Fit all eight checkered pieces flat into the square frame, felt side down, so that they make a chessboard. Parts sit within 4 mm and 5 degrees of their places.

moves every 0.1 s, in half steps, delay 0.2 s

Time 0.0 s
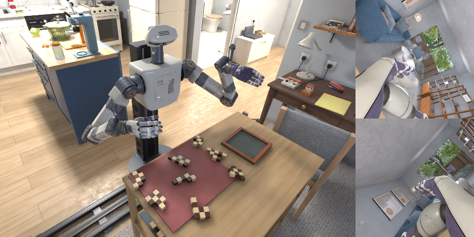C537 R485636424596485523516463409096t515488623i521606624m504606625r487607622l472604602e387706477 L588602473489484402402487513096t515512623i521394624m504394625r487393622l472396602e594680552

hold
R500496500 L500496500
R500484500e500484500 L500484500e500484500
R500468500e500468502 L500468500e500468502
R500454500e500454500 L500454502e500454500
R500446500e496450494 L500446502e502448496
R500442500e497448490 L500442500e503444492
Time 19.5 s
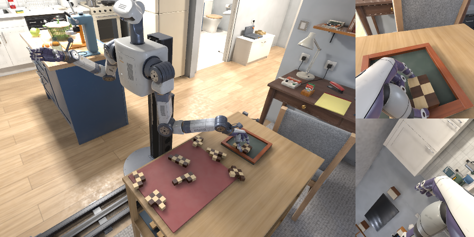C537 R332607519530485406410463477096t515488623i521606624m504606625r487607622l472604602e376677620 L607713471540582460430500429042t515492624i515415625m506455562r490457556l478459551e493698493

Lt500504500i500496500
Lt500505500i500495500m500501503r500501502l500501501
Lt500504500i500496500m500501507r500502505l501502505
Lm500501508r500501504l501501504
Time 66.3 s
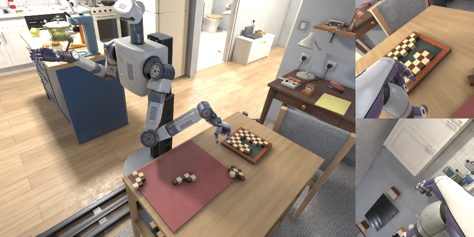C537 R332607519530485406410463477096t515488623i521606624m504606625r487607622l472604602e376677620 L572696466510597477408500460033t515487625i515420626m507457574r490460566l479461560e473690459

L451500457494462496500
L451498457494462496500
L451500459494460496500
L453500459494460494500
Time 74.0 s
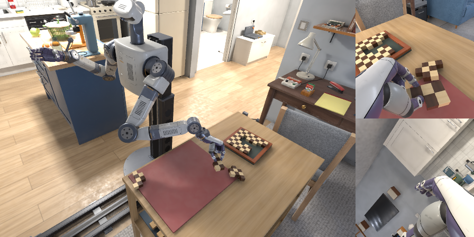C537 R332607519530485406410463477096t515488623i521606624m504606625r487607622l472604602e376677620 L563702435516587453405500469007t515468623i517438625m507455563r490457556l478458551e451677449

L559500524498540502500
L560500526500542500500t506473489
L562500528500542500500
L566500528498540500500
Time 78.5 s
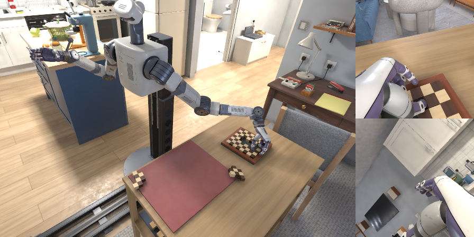C537 R332607519530485406410463477096t515488623i521606624m504606625r487607622l472604602e376677620 L624713462465586463429502570025t516481624i517425626m507456566r490457558l478459553e545672511

Lt499509501i499500500m500500504r500501505
hold
Lt499511500r500500502l500500501
Lt499512500r500500501l500500501
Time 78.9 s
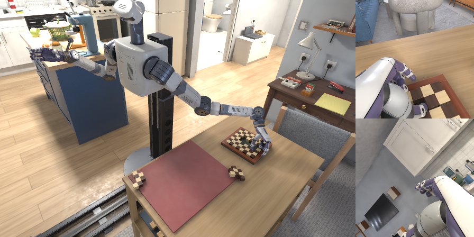C537 R332607518530485406410463477096t515488623i521606624m504606625r487607622l472604602e376677620 L624713462465586462429502570032t515484625i515417626m506456573r490460564l479462558e546671511

L498502504
Lt499513499l500499501
Lt499514499
Lt499515499
hold
L496494506t500516500
L496480506t500516499
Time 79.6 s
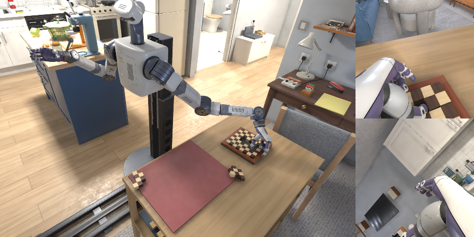C537 R332607518530485406410463477096t515488623i521606624m504606625r487607622l472604602e376677620 L625713462465586462429502570034t515486624i515417626m506456574r490460566l478461559e546671511

L484462501500506500500t500516499
L464450494500516500500t499513499
L439450480500524500500t500495501
L414460470502532500500t500489501
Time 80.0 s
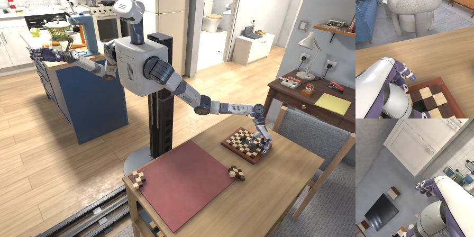C537 R332607519530485406410463477096t515488623i521606624m504606625r487607622l472604602e376677620 L621706462464586464432502574049t515501623i515417626m506456574r490460566l478461559e545671513

L394472463502536500500t500489501
L388478463500538500500t500494500e462532504
L386484463500538500500
L386488461500538500500
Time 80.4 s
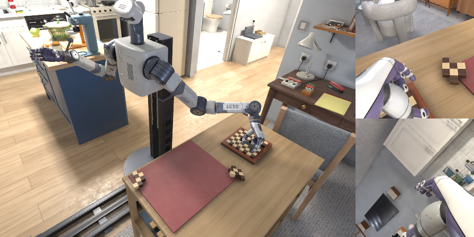C537 R332607519530485406410463477096t515488623i521606624m504606625r487607622l472604602e376677620 L602699455457587474451502587038t515490625i515417626m506456574r490460566l478461559e538677516

L386490461500538500500
L386492463500538500500
L384494463500538500500
L384496463500538500500e471522488
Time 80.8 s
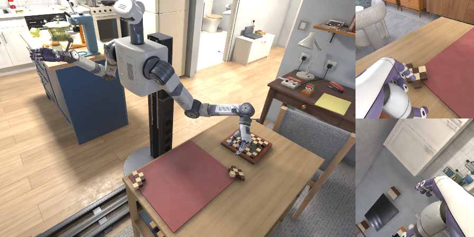C537 R332607519530485406410463477096t515488623i521606624m504606625r487607622l472604602e376677620 L579697448453587487475502597037t515489624i515417626m506456574r490460566l478461559e531682516

L384496461500538500500e471522482
L386496461500538500500e484510495
L384498461500538500500e497498510
L384500463500538500500e511488519
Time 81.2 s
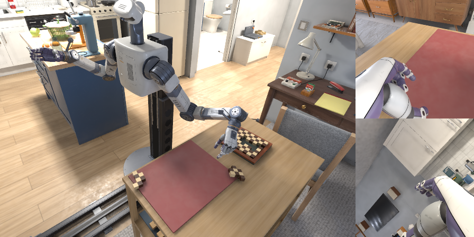C537 R332607518530485406410463477096t515488623i521606624m504606625r487607622l472604602e376677620 L555696440453588500501501600037t515489624i515417626m506456574r490460566l478461559e525686515

L384500463500538500500e510494503
L384500461500538500500e515494491
L382500458500538500500e517494481
L384502461500536500500e518496473
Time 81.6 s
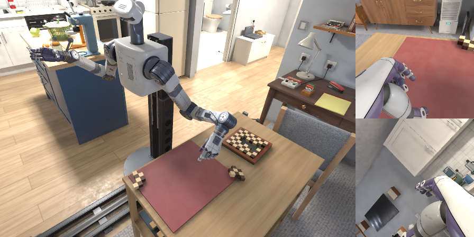C537 R332607519530485406410463477096t515488623i521606624m504606625r487607622l472604602e376677620 L532696433455588512528501596037t515489624i515417626m506456574r490460566l478461559e527684516

L382504460498536500500e526494466
L382504460498536500500e525498452
L384506463498538498500e514504437
L382506462498538498500e497512424
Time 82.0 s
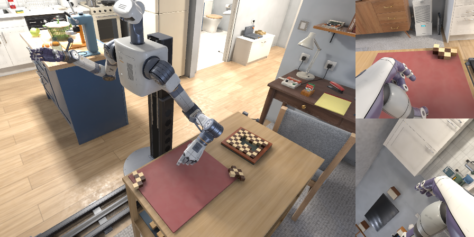C537 R332607519530485406410463477096t515488623i521606624m504606625r487607622l472604602e376677620 L509697426460589523551500586037t515489624i515417626m506456574r490460566l478461559e532683509

L384508463498536500500
L386510463500536500500
L388514463500536500500
L392518465498534500500
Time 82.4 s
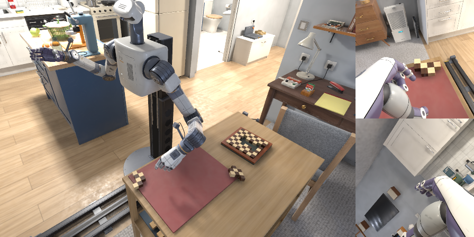C537 R332607519530485406410463477096t515488623i521606624m504606625r487607622l472604602e376677620 L485698418469589532572500569037t515489624i515417626m506456574r490460566l478461559e531685492

L408524470498530500500
L433528480498522500500
L461524487498514500500
L484514495
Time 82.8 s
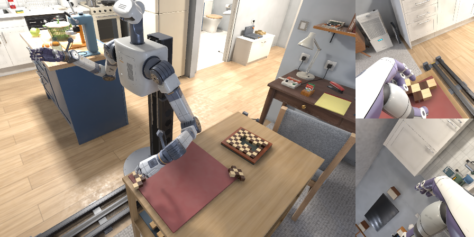C537 R331607518530485406410463477096t515488623i521606624m504606625r487607622l472604602e376677620 L467703412477590538585500552037t515489624i515417626m506456574r490460566l478461559e527686477

hold
hold
L500500500500500500500
L500504500
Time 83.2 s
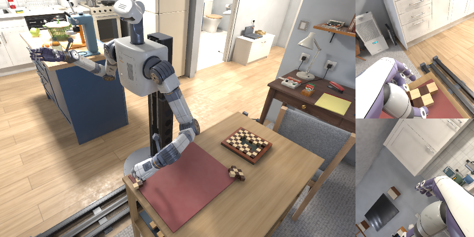C537 R332607519530485406410463477096t515488623i521606624m504606625r487607622l472604602e376677620 L465705412478590538587500550037t515489624i515417626m506456574r490460566l478461559e526686475

L498524498
L498544496
L496550496e485512513
L498542496500498500500
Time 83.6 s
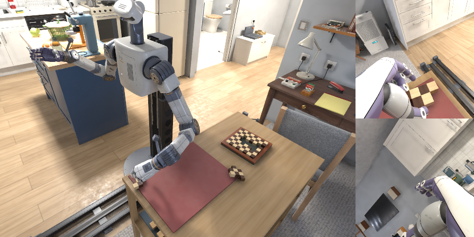C537 R332607519530485406410463477096t515488623i521606624m504606625r487607622l472604602e376677620 L465709411478590538587500550037t515489624i515417626m506456574r490460566l478461559e525687476

L498524498
hold
L500502502
hold
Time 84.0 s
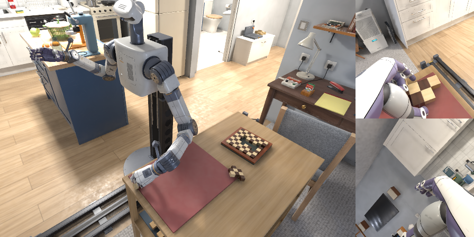C537 R332607519530485406410463477096t515488623i521606624m504606625r487607622l472604602e376677620 L464715411478590538586500550037t515489624i515417626m506456574r490460566l478461559e523688477

hold
Lt500490500i500510500
Lt501491499i501510499m500500499r500500499
Lt500498500i500503500m500500501r500500501
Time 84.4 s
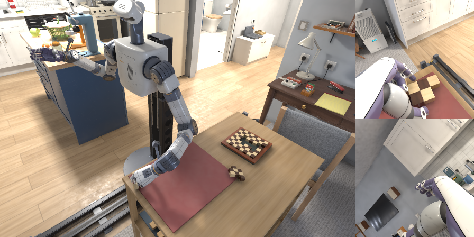C537 R332607519530485406410463477096t515488623i521606624m504606625r487607622l472604602e376677620 L464715411478590538586500550034t515487625i515420626m506456574r490460566l478461559e523688478

Lt500499500i500504500m500500501
Lt501481496i502521495m500500499r500500499l500500499
Lt504464489i505537487m500500497r500500497l501500497
Lt504457484i506541482m500500497
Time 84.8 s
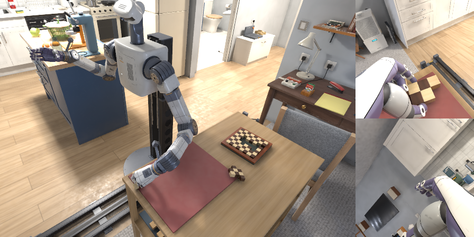C537 R332607519530485406410463477096t515488623i521606624m504606625r487607622l472604602e376677620 L464715411478590538586500550026t515482624i515427625m506456574r490460566l478461559e523688478

Lt504461486i507538485m500500497r500500497l501499497
L500490500t503463488i506536487m500500497r500500497
L500474500t502470491i505531490m500500497r500500497l500500498
L512458503500496500500t501477495i503524494m500500497r500500497l500500498
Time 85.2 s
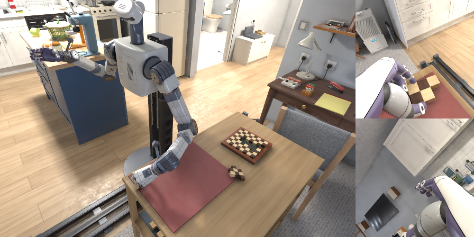C537 R332607519530485406410463477096t515488623i521606624m504606625r487607622l472604602e376677620 L464714411478590538586500550024t515480624i515427625m506456570r490460562l479460555e523688478

L533448512500488500500t501483497i501518496m500500497l500500498
L563454524500480500500t501488498i502513498m500500497r500499497l500499498
L588470536500472500500t501491498i502510498m500500497l500499498
L605484543500466500500t501493499i502507499e526492598
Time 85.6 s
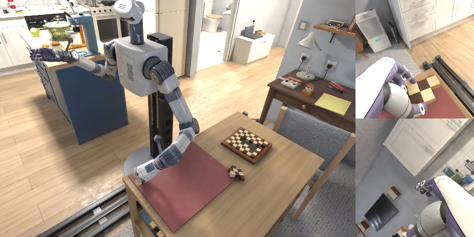C537 R331607518530485406410463477096t515488623i521606624m504606625r487607622l472604602e376677620 L471705413475590536582500557025t514482624i514427625m506456566r490460559l479460553e527687481

L611490545500464500500t500491499i501509499m500499499r499499499e517490603
L611492545500464500500t501486498i502514497r499498500e514486599
L611494545500466500500t501478496i502521495e510482593
L611496545502466500500t502478495r500499499e502482586
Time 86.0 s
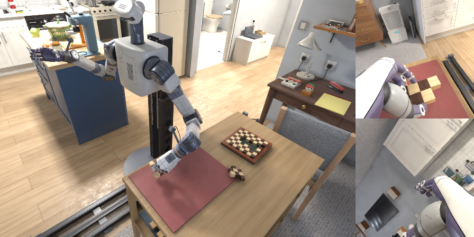C537 R332607519530485406410463477096t515488623i521606624m504606625r487607622l472604602e376677620 L492702422467590528566501575026t514482624i515427626m506455564r490458557l478459552e531685502

L611498545502466500500t502479496i502520495m500500499
L611498545500464500500t502481496i503518495l500499499
L611498545500464500500t501483497i502517496r500499499
L609498545500466500500t501484497i502516496
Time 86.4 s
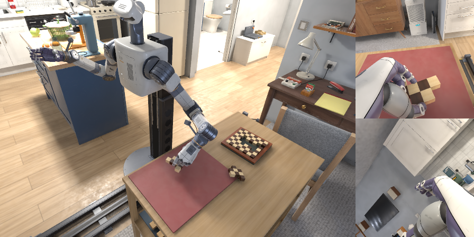C537 R332607519530485406410463477096t515488623i521606624m504606625r487607622l472604602e376677620 L514702431460590520545500589025t514482624i515427625m506455563r490458556l478459551e531681519

L611500545502466500500t502482496i502517496
L611500545502464498500
L611500545500464498500i502518496e494484536
L609500545500464500500t502481496e492492526
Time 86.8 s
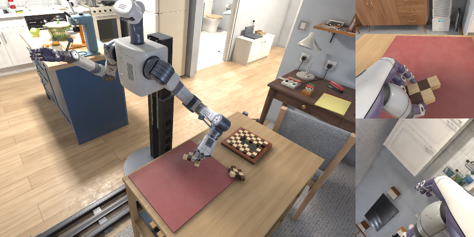C537 R332607519530485406410463477096t515488623i521606624m504606625r487607622l472604602e376677620 L537701440457590510522500598025t515482624i515427625m506455563r490457556l478458551e530676529

L609500545500466500500e484510503
L609500545500466500500e481522483
L607502545500464500500e491514483
L609504545502464500500t501482497e508498497
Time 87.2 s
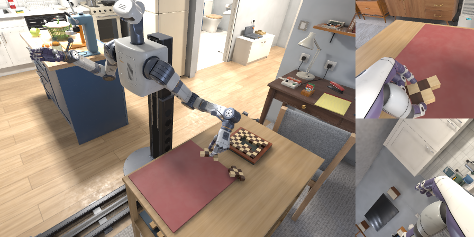C537 R332606519530485406410463477096t515488623i521606624m504606625r487607622l472604602e376677620 L559701449456590498498501600025t515482624i515427625m506455563r490457556l478458551e528677531

L609502545502464498500
L611502545500464498500
L609502543500464498500
L609504545500464500500t501483497i502516497
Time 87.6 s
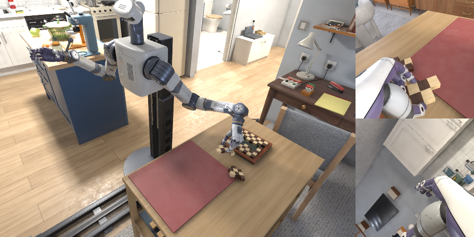C537 R332607519530485406410463477096t515488623i521606624m504606625r487607622l472604602e376677620 L581702458457590488473500596026t515482624i515427625m506455563r490457556l478458551e530675531

L607504545500466500500
L607506545500464498500t501484497
L607506543502464498500t501486498i502515497
L600508540502466498500t501487498i502513497
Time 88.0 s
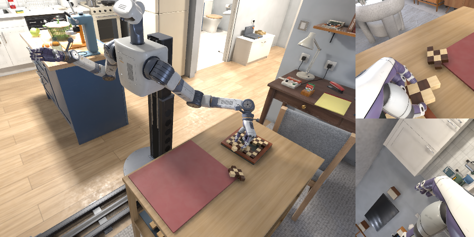C537 R332607519530485406410463477096t515488623i521606624m504606625r487607622l472604602e376677620 L603703467461589477450500586026t514482624i515427626m506455563r490457556l478458551e537670530

L590510536502470498500t501488498
L572512529500476498500i501512498
L553514519500482498500t501484497i501515497
L531512512500488498500t502482496i502517496
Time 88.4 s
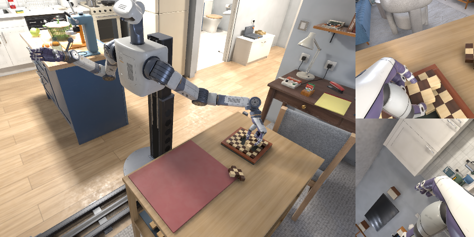C537 R332607519530485406410463477096t515488623i521606624m504606625r487607622l472604602e376677620 L621705474467589470433500574026t514482624i515427625m506455563r490457556l478458551e544665527

L514506505
L504502500t501484497
Li502517496
hold
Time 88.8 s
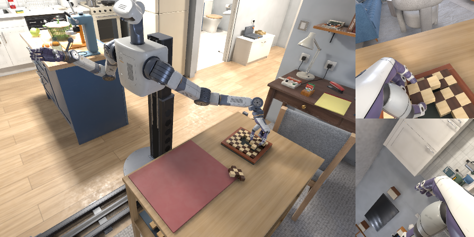C537 R332607519530485406410463477096t515488623i521606624m504606625r487607622l472604602e376677620 L626706476469589468429500570025t515482624i515427625m506455563r490457556l478458551e546665526

L500500500502500498500t501482497i502518496
L498502500504498494500
L496502500507498490500e484514503
L496504498509498489500
L498504496509500489500t502484497i502516496
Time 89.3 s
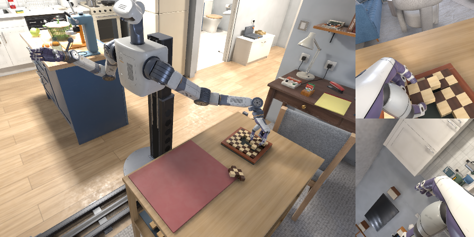C537 R332607519530485406410463477096t515488623i521606624m504606625r487607622l472604602e376677620 L626707476471591470429501570025t514482624i515427625m506455563r490457556l478458551e544666527

L498508498
L500508500
L500508502
L500506500t502481496i502518496
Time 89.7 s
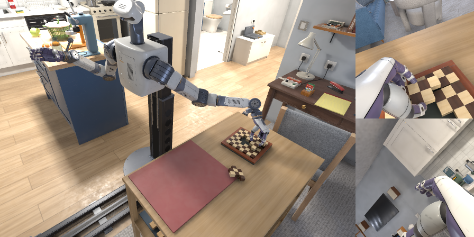C537 R332607518530485406410463477096t515488623i521606624m504606625r487607622l472604602e376677620 L625708476477594474429502570026t515482624i516427625m506455563r490457556l478458551e542667527

L498504498t502480496i502519496
L498502496
L498500496
L500500498t501482497i501518496
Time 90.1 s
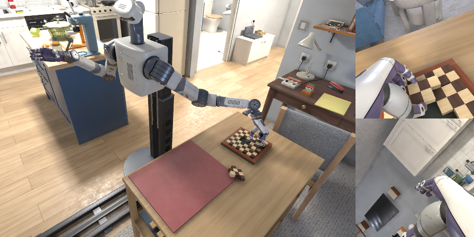C537 R332607519530485406410463477096t515488623i521606624m504606625r487607622l472604602e376677620 L625709475477594474429502570025t515482624i516427626m506455563r490457556l478458551e542668527

Lt501484497i501516496
L500502500t501486498i501514497
L502504502498500504500t501487498i502513498
L504506502494500508500t501488498i502512498
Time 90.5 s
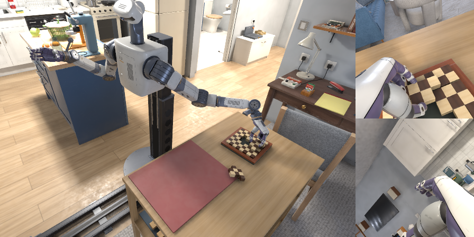C537 R332607519530485406410463477096t515488623i521606624m504606625r487607622l472604602e376677620 L625709475477594474429502570026t515482624i515427626m506455563r490457556l478458551e542668527

L504504504489500509500i501511498
L504504504489500509500t501489498
L502504504i501511498
L500504502498500504500
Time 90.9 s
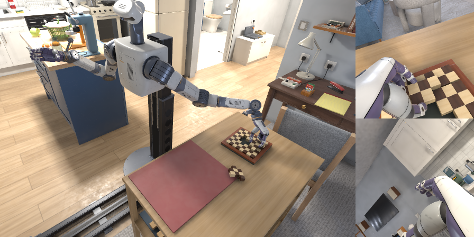C537 R332607519530485406410463477096t515488623i521606624m504606625r487607622l472604602e376677620 L626710475472591469428502570026t515482624i515427626m506455563r490457556l478458551e544667525

Lt501488498i502512497
L500502502t501486498i501513497
L500502500t501485498i501514497
Lt501479496i502520495
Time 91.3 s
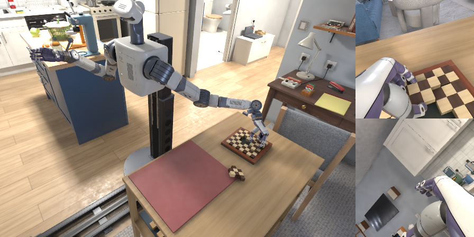C537 R332607519530485406410463477096t515488623i521606624m504606625r487607622l472604602e376677620 L625711476470590468428501570026t515482624i515427625m506455563r490457556l478458551e545666524

Lt502478495i503521495
Lt502480495i503520495
Lt502481496i503518496
L500500500t501491499i501509499
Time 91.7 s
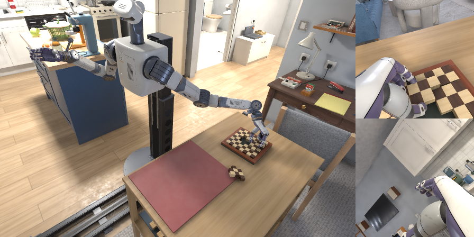C537 R332607519530485406410463477096t515488623i521606624m504606625r487607622l472604602e376677620 L626711476470590468428501570025t515482624i515427625m506455563r490457556l478458551e545666524

Lt500500501i499500500
L500498500t500502500i499498500
Lt500504500i500496500
L500492500t500505500i500494500m500501503r500501502l500501501
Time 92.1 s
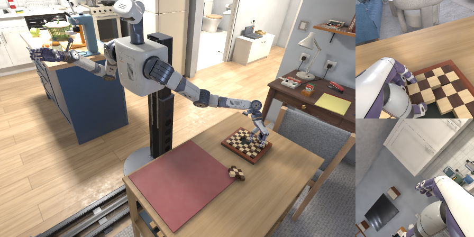C537 R332607519530485406410463477096t515488623i521606624m504606625r487607622l472604602e376677620 L625711476470590468428501570027t515483625i515427626m506455563r490457556l478458551e545667524

L500482500t500503500m500500506r500500504l501503503
L500468500i500497500m500500506r500501504l500501504
L500456500m500500506r500503504l500501503
L500460500m500501505r500503504l501501505
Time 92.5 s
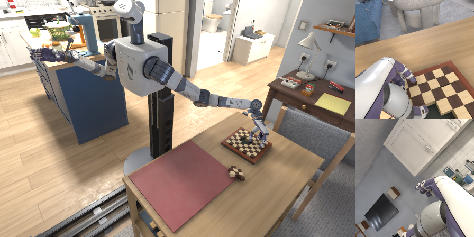C537 R332607519530485406410463477096t515488623i521606624m504606625r487607622l472604602e376677620 L626708476470590468428501570034t515487625i514420626m506456567r490457559l478460553e545666526

Lm500501504r500501505
Ll501500504
L500500500t500499500r500500502l500500502
Lr500500501
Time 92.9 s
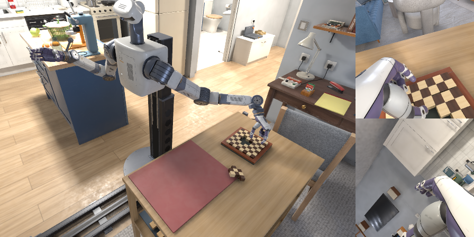C537 R332607519530485406410463477096t515488623i521606624m504606625r487607622l472604602e376677620 L626702476470590468428501570034t515487625i515420626m506457573r490460564l479461558e545664527

L498498498500498500500t500506500i500494500
L489490489500492502500t500514500i500486500
L477484477498486506500
L465482458497478510500
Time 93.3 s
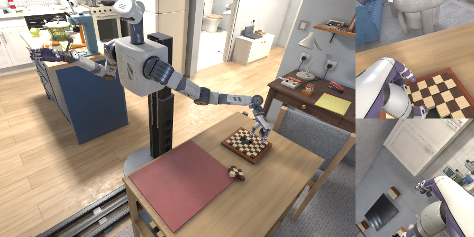C537 R332607519530485406410463477096t515488623i521606624m504606625r487607622l472604602e376677620 L625702475470590467428501569039t514490625i515416626m506457574r490460566l479461560e544665528

L454486443497472512500
L444490430495466514500
L440494428493464514500e450548493
L438498428493464514500e449550483
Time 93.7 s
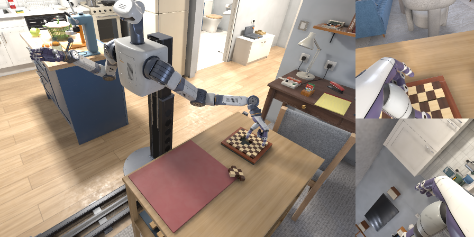C537 R332607519530485406410463477096t515488623i521606624m504606625r487607622l472604602e376677620 L618698466471587461417497556054t515501625i515406626m506457574r490460566l479461560e537671529

L438500428491464513500
L439504426491464511500
L439506426491464511500
L437508426489464511500
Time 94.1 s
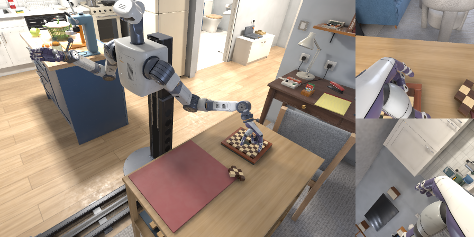C537 R332607519530485406410463477096t515488623i521606624m504606625r487607622l472604602e376677620 L606698451475582449406492534055t515501625i515406626m506457574r490460566l479461560e526681525

L438512430489466511500
L440518432489466509500e432548438
L448520439490470507500
L459526453490476505500
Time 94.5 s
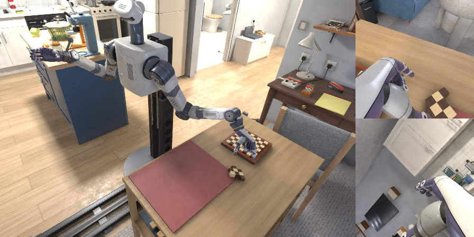C537 R332607519530485406410463477096t515488623i521606624m504606625r487607622l472604602e376677620 L594699436483577438401486510055t515501625i515406626m506457574r490460566l479461560e514690515

L476528470494482504500
L489520487496490504500
L496508496498496502500
L500502500
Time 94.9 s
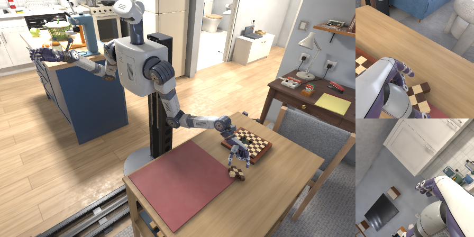C537 R331607518530485406410463477096t515488623i521606624m504606625r487607622l472604602e376677620 L587704427491572432402483495055t515501625i515406626m506457574r490460566l479461560e505695507

hold
hold
L500524500e483506485
L500546500e466510472
